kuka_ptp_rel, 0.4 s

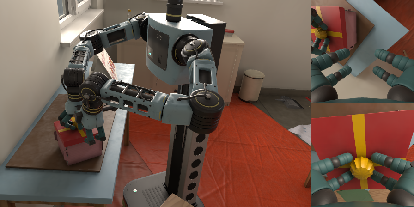R joints 76 4 -92 74 76 -83 -113, 467 50 904, 2 -1 -100, -100 -8 -2, 28, tips 19 -23 109, 19 22 109, -19 22 108, -19 -22 109. L joints 58 65 -60 111 91 -79 -39, 456 222 985, 6 -33 -94, -16 93 -34, 38, tips 19 27 112, 19 -27 112, -19 -28 112, -19 28 112. Torso joints 744. Base. Camera 579 951 1510, -39 -79 -48, -91 41 7

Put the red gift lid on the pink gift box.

R: PTP_REL {A1 0.09, A2 0.00, A3 0.07, A4 0.03, A5 0.07, A6 -0.11, A7 0.00}
R: GRIP(37.3)
R: SET_thumb({thumb_x 0.0, thumb_y 0.9, thumb_z 0.4})
R: SET_index({index_x 0.0, index_y -0.3, index_z 1.1})
R: SET_middle({middle_x 0.0, middle_y 0.6, middle_z 1.8})
R: SET_ring({ring_x 0.0, ring_y 0.5, ring_z 0.3})
L: GRIP(38.0)
